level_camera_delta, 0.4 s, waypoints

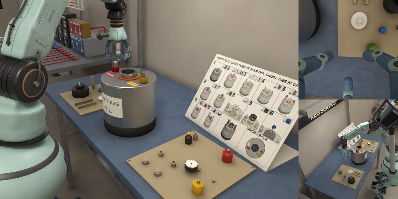R -143 353 1166, 0 100 -1, -16 1 99, 57, tips 0 -36 146, 32 18 147, -32 18 147. Base. Camera 556, 0 43 90, 100 -1 0

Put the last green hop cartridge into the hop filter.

R472622607501505500499t500499500i500500500m500500500
